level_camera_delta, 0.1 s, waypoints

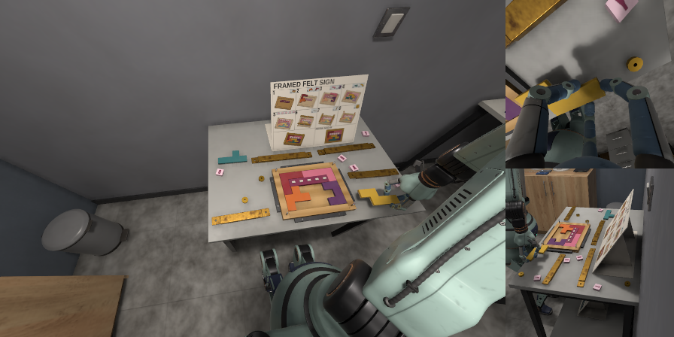R 535 603 243, 1 100 1, 59 0 -81, 36, tips 0 -25 146, 22 13 147, -24 13 147. Base. Camera 656, 0 85 53, 100 0 0

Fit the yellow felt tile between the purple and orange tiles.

R409474516499407499486t500506498i492495497m508495497 B501500500
